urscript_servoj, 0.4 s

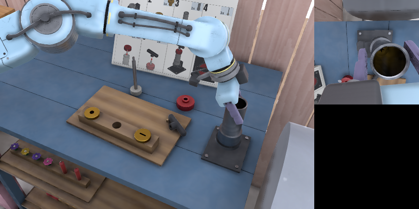R joints -2 72 -45 43 18 56 6, 822 -207 977, 36 -35 -86, -69 -73 1, 60. Torso joints 583. Camera 385 -581 1483, 34 63 -69, 87 -48 -1
servoj([-0.0359, 1.2631, -0.7920, 0.7473, 0.3155, 0.9778, 0.1057])
rq_move(44)
set_torso([0.583])

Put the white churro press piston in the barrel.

servoj([-0.0312, 1.2205, -0.7966, 0.7266, 0.2814, 1.0436, 0.0768])
